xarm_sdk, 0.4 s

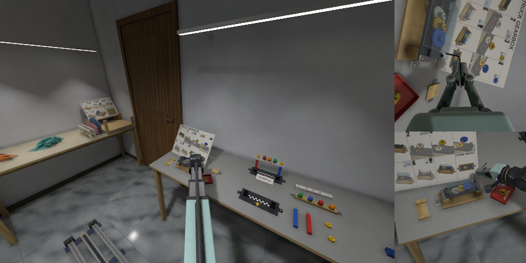R 508 -682 145, 46 -74 -50, 28 -41 87, 2. Camera 5 93 771, 49 -77 -40, -84 -54 0
arm.set_servo_cartesian([508.1, -682.4, 144.6, 119.7, 0.8, 32.3])
arm.set_gripper_position(17)

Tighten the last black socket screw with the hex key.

arm.set_servo_cartesian([576.5, -693.1, 150.7, 127.7, 0.9, 60.9])
arm.set_gripper_position(0)
